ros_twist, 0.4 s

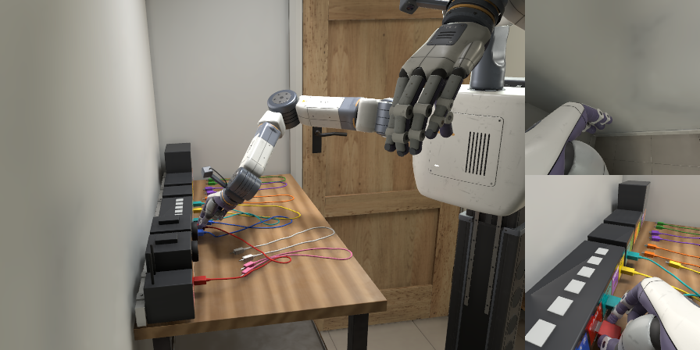R 485 -588 39, 49 -29 -82, -50 -87 2, 6, tips 16 33 124, 15 62 125, 7 45 63, -10 43 56, -22 42 51. L 601 170 433, 0 0 -100, -100 0 0, 96, tips 15 12 123, 21 -106 124, 4 -106 125, -13 -107 122, -28 -104 102. Base. Camera 1104 463 551, -61 -74 -29, -77 64 -2

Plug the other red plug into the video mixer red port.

right_twist: {linear: {x: 0.000, y: 0.000, z: 0.000}, angular: {x: 0.00, y: 0.00, z: 0.00}}
right_gripper: {position: 0.006}
right_thumb: {thumb_x: -0.010, thumb_y: -0.078, thumb_z: 0.030}
right_index: {index_x: -0.015, index_y: 0.077, index_z: 0.032}
right_middle: {middle_x: 0.000, middle_y: 0.000, middle_z: 0.000}
right_ring: {ring_x: 0.000, ring_y: 0.000, ring_z: 0.000}
right_little: {little_x: 0.000, little_y: 0.000, little_z: 0.000}
left_twist: {linear: {x: 0.000, y: 0.000, z: 0.000}, angular: {x: 0.00, y: 0.00, z: 0.00}}
left_gripper: {position: 0.096}
left_thumb: {thumb_x: 0.000, thumb_y: 0.000, thumb_z: 0.000}
left_index: {index_x: 0.000, index_y: 0.000, index_z: 0.000}
left_middle: {middle_x: 0.000, middle_y: 0.000, middle_z: 0.000}
left_ring: {ring_x: 0.000, ring_y: 0.000, ring_z: 0.000}
left_little: {little_x: 0.000, little_y: 0.000, little_z: 0.000}
cmd_vel: {linear: {x: 0.000, y: 0.000}, angular: {z: 0.000}}
